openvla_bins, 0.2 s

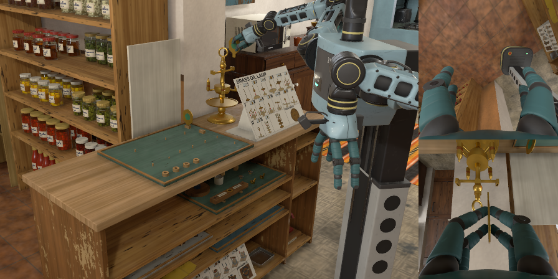R 127 -436 2044, -63 32 71, -67 25 -70, 0, tips 19 -5 130, 19 7 131, -19 7 130, -19 -5 131. L 274 65 969, -1 93 37, -14 -37 92, 112, tips 19 66 131, 19 -66 131, -19 -66 131, -19 66 131. Base. Camera 751, 1 -93 -37

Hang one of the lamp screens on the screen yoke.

137 127 163 128 128 128 0 128 128 128 128 128 128 128 128 128 128 128 128 128 128 128 128 128 128 255 128 128 128 128 128 128 128 128 128 128 128 128 128 128 128
